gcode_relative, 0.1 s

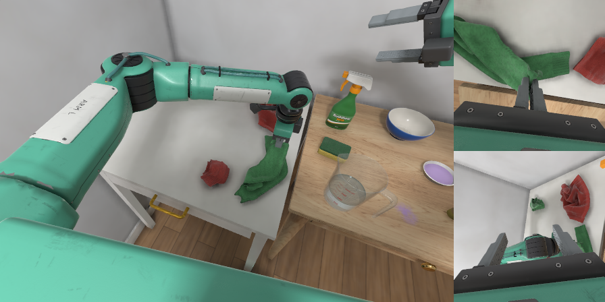R 622 -197 1171, 53 74 -42, 20 -59 -78, 80. L 597 -58 847, 5 -1 -100, 99 -12 5, 4. Base. Head 12 52. Camera 129 14 1373, 60 13 -79, 21 -98 0

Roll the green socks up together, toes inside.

T2 G91 G1 X10.7 Y1.0 Z-10.2 A0.0 B0.5 C2.8 S3.9
